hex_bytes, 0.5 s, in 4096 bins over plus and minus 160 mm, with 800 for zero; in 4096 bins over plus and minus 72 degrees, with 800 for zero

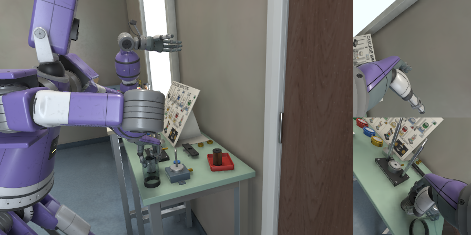R -135 425 856, 0 100 0, 76 0 65, 30, tips 15 24 124, 24 69 126, 6 69 125, -10 40 66. L -3 -25 1158, 96 -3 -29, -29 -28 -92, 96, tips 15 12 123, 21 -106 124, 4 -106 125, -13 -107 122. Base. Camera 473, -2 28 96, 100 8 0

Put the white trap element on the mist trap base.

7D08183287FD8007A9DBB80386F7E97F97B17EF7F47AF7E98008017D1800800800800800800000800800800800800800800800800800800800800800800
